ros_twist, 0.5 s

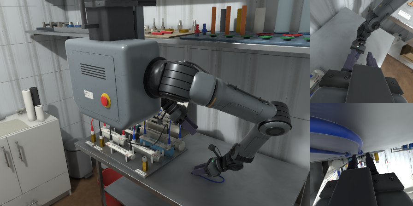R 358 -115 869, -18 83 -53, -98 -21 0, 27. L 327 -113 1109, 31 -65 -69, -91 -42 0, 36. Base. Camera -518 -661 1615, 69 64 -35, 67 -74 -3

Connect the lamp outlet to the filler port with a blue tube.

right_twist: {linear: {x: -0.004, y: 0.015, z: -0.019}, angular: {x: 0.00, y: 0.00, z: 0.00}}
right_gripper: {position: 0.000}
left_twist: {linear: {x: 0.000, y: 0.000, z: 0.000}, angular: {x: 0.00, y: 0.00, z: 0.00}}
left_gripper: {position: 0.036}
cmd_vel: {linear: {x: 0.000, y: 0.000}, angular: {z: 0.000}}
